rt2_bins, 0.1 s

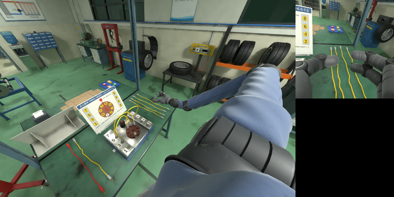R 690 -652 1085, 95 -3 -30, 1 -99 13, 25, tips 0 -24 159, 15 23 160, -15 23 160. Base. Head -40 39. Camera 118 -66 1734, 59 -49 -64, -64 -77 0

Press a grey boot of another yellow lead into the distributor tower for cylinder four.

0 126 121 113 124 146 143 213 128 128 128 128 128 128 128 128 128 128 128 128 128 128
